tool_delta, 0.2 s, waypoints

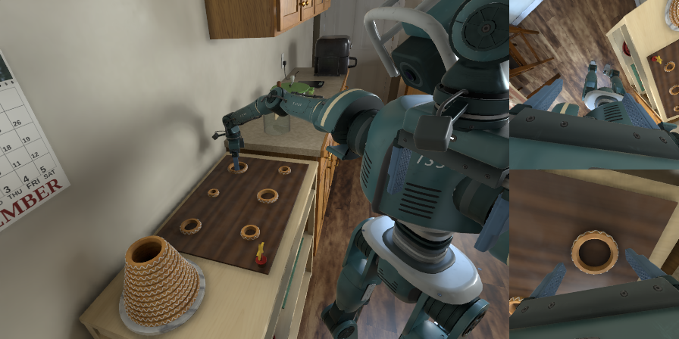R -135 664 1151, 1 100 0, -6 0 100, 110. L 210 244 273, 0 100 0, -43 0 90, 110. Base. Camera 715, -4 53 85, 100 7 0

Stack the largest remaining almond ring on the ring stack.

R500500503500500500500 L500500500 B500500500
